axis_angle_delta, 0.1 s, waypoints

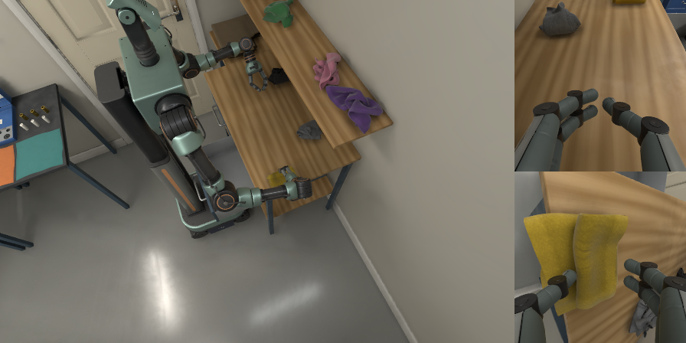R 422 -347 859, -5 61 -79, -5 79 62, 59, tips 0 -39 146, 12 38 147, -12 37 147. L 502 183 901, 6 -72 -69, -100 -3 -6, 5, tips 0 11 145, 12 -11 146, -12 -10 147. Base. Camera 159 -882 2148, 10 43 -90, 93 -35 -6

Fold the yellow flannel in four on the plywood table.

right position: 0.0 -0.1 0.2; rotation: -0.96 0.26 0.09 0.3; gripper: 5.9; thumb: 0.0 0.0 0.0; index: 0.0 0.1 0.0; middle: 0.0 0.0 0.0
left position: 0.0 0.0 0.0; gripper: 0.5; thumb: 0.0 0.0 0.0; index: 0.0 0.0 0.0; middle: 0.0 0.0 0.0
base: 0.0 0.0 0.0
